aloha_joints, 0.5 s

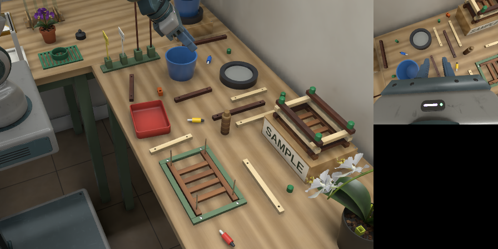R joints -20 19 -26 122 -33 5 -132, 596 -63 204, 58 -21 -79, -31 -95 2, 33. Torso joints 538. Base. Camera 129 -933 828, 34 64 -69, 89 -46 1
[-0.356, 0.332, -0.458, 2.129, -0.577, 0.086, -2.302, 0.30, 0.538, 0.000, 0.000, 0.000]

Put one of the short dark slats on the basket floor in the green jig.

[-0.177, 0.481, -0.314, 2.167, -0.661, -0.153, -2.396, 0.30, 0.538, 0.000, 0.000, 0.000]
